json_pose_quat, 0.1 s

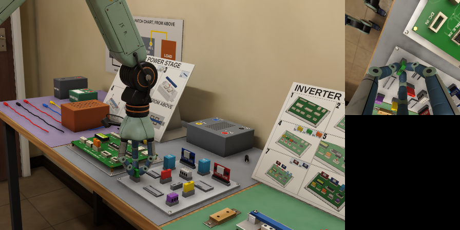R 421 -38 41, -1 0 -100, 100 -1 -1, 13, tips 0 -15 147, 13 8 147, -12 8 147. Base. Camera -107 -766 451, 64 72 -28, 75 -65 5
{"arm": {"position": [0.421, -0.038, 0.041], "rotation": [0.003, -0.709, -0.705, 0.003], "gripper": 0.013, "thumb": [0.000, -0.015, 0.147], "index": [0.013, 0.008, 0.147], "middle": [-0.012, 0.008, 0.147]}, "base": [0.000, 0.000, 0.000]}

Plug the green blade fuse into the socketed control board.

{"arm": {"position": [0.422, -0.038, 0.041], "gripper": 0.005, "thumb": [0.000, -0.009, 0.144], "index": [0.007, 0.004, 0.144], "middle": [-0.006, 0.003, 0.143]}}
